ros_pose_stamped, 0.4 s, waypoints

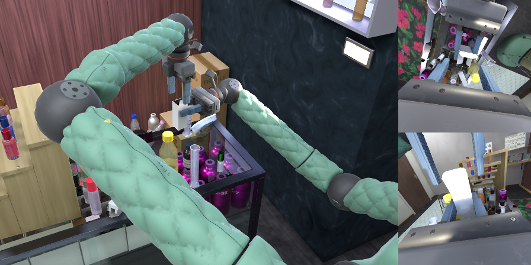R 886 91 218, -17 98 0, 98 17 0, 34. L 885 94 276, -1 0 -100, -99 -17 1, 70. Base. Camera -106 534 916, 72 -37 -59, -45 -89 2
right_pose: {position: {x: 0.8865, y: 0.0911, z: 0.2184}, orientation: {x: -0.453, y: -0.541, z: -0.456, w: 0.543}}
right_gripper: {position: 0.0340}
left_pose: {position: {x: 0.8848, y: 0.0943, z: 0.2765}, orientation: {x: 0.765, y: -0.644, z: -0.004, w: 0.003}}
left_gripper: {position: 0.0695}
base: {forward: 0.0000, left: 0.0000, turn_left: 0.000}

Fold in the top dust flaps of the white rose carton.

right_pose: {position: {x: 0.8868, y: 0.0913, z: 0.2188}, orientation: {x: -0.453, y: -0.541, z: -0.456, w: 0.543}}
right_gripper: {position: 0.0301}
left_pose: {position: {x: 0.8856, y: 0.0900, z: 0.2781}, orientation: {x: 0.835, y: -0.550, z: -0.004, w: 0.000}}
base: {forward: 0.0000, left: 0.0000, turn_left: -0.001}
